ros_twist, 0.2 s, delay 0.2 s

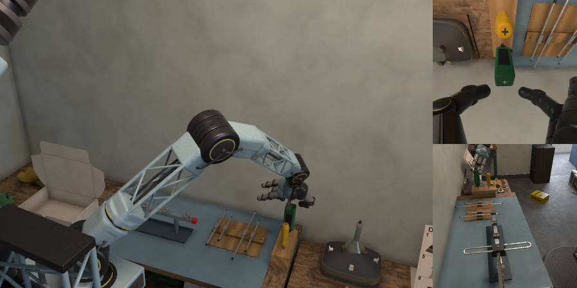R 800 -397 1024, 50 12 -86, -11 99 7, 53, tips 0 -40 162, 30 125 157, 0 37 164, -30 125 157. Camera -643 -759 2048, 79 39 -47, 45 -89 2

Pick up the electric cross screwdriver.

twist: {linear: {x: 0.005, y: 0.003, z: -0.074}, angular: {x: 0.00, y: 0.00, z: 0.02}}
gripper: {position: 0.054}
thumb: {thumb_x: 0.000, thumb_y: 0.000, thumb_z: 0.000}
index: {index_x: 0.000, index_y: 0.000, index_z: 0.000}
middle: {middle_x: 0.000, middle_y: 0.000, middle_z: 0.000}
ring: {ring_x: 0.000, ring_y: 0.000, ring_z: 0.000}
